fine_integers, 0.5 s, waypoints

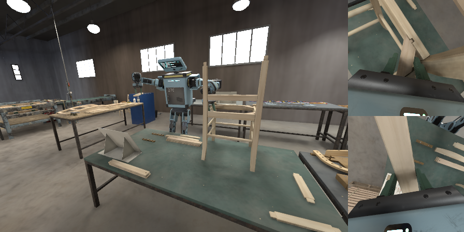R 420 -329 1142, 0 0 -100, -52 85 0, 51. L 543 583 1008, 41 41 -82, 71 -70 0, 43. Base. Camera 1696 806 1248, -86 -45 -24, -45 89 -4
42005,-32930,114230,-8544,30189,-8,5141,54348,58293,100811,-25786,-10763,-8157,4329,0,0,0

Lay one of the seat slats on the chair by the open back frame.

41957,-32997,114195,-8543,30185,-9,4223,54438,58114,101411,-25823,-10749,-8147,4322,-67,-30,-8
